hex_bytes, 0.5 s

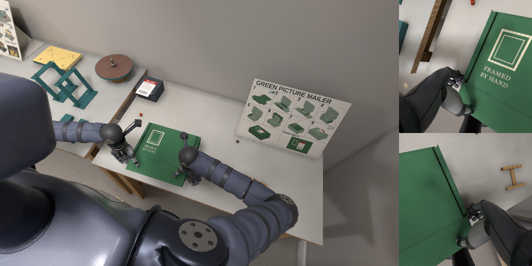R -37 820 284, -56 82 -12, 80 57 18, 55, tips 15 12 124, 21 82 126, 4 82 126, -12 83 122, -28 84 109. L -253 820 348, 39 82 -42, 56 -57 -60, 59, tips 14 -10 125, 20 -84 125, 4 -83 125, -13 -84 122, -28 -87 109. Base. Camera 885, 4 85 52, 100 -4 0

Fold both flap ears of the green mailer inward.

7EC82C7D68008008007068008008008008008008008008008008008008008008007F57CE7DD80080080063B800800800800800800800800800800800800800800800800800800
